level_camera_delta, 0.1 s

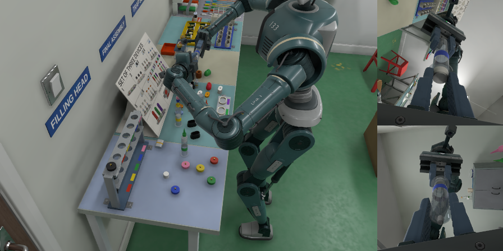R 42 712 1218, -16 -21 -96, -19 97 -18, 25. L 24 691 1124, 37 17 91, -13 -96 23, 20. Base. Camera 991, 0 69 73, 100 0 0

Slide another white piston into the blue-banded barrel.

R501500498500500500490 L501501503500500500515 B500500500
